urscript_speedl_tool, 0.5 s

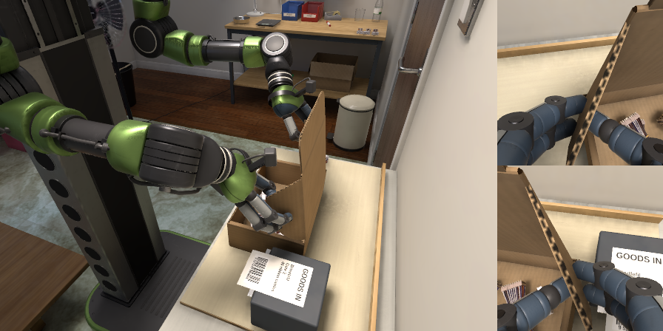R 50 398 376, 66 75 -11, -13 -2 -99, 0, tips 0 -10 142, 12 1 145, -12 9 144. L 149 397 627, 55 75 -37, -58 3 -81, 0, tips 0 9 143, 12 -2 145, -12 -9 145. Base. Camera 1333, -1 60 80, 100 2 0

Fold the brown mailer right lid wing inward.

speedl(in_tool([-0.026, -0.048, 0.001, -0.17, 0.29, 0.19]), a=5) # right
rq_move(255) # right
set_thumb([0.000, 0.000, 0.000]) # right
set_index([0.000, -0.006, -0.007]) # right
set_middle([0.000, 0.008, 0.004]) # right
speedl(in_tool([-0.025, 0.049, 0.002, 0.17, 0.28, -0.16]), a=5) # left
rq_move(255) # left
set_thumb([0.000, 0.000, 0.003]) # left
set_index([0.000, 0.006, -0.005]) # left
set_middle([0.000, -0.006, 0.006]) # left
set_base([0.000, 0.000, 0.000])
